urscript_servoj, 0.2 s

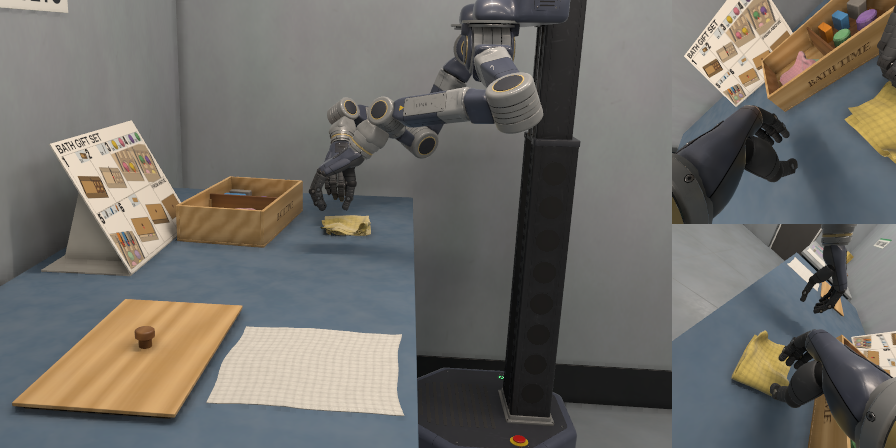R joints 3 30 -43 82 53 -78 -48, 405 90 83, -4 7 -100, -1 100 7, 38, tips 15 20 124, 21 73 125, 4 73 126, -12 74 121, -28 76 109. L joints 91 70 -113 115 37 -49 43, 416 313 108, 0 0 -100, -100 -1 0, 35, tips 15 -22 125, 21 -72 125, 4 -72 125, -13 -73 122, -27 -75 109. Torso joints 636. Base. Camera 268 1873 475, 9 -96 -26, -100 -10 2
servoj([0.0502, 0.5261, -0.7431, 1.4272, 0.9240, -1.3643, -0.8461]) # right
rq_move(154) # right
set_thumb([0.015, 0.020, 0.124]) # right
set_index([0.021, 0.073, 0.125]) # right
set_middle([0.004, 0.073, 0.126]) # right
set_ring([-0.012, 0.074, 0.121]) # right
set_little([-0.028, 0.076, 0.109]) # right
servoj([1.5874, 1.2288, -1.9743, 2.0144, 0.6447, -0.8567, 0.7566]) # left
rq_move(161) # left
set_thumb([0.015, -0.022, 0.125]) # left
set_index([0.021, -0.072, 0.125]) # left
set_middle([0.004, -0.072, 0.125]) # left
set_ring([-0.013, -0.073, 0.122]) # left
set_little([-0.027, -0.075, 0.109]) # left
set_torso([0.636])
set_base([0.000, 0.000, 0.0000])

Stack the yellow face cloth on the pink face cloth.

servoj([0.0504, 0.5247, -0.7439, 1.4229, 0.9237, -1.3623, -0.8520]) # right
rq_move(153) # right
set_thumb([0.015, -0.021, 0.125]) # left
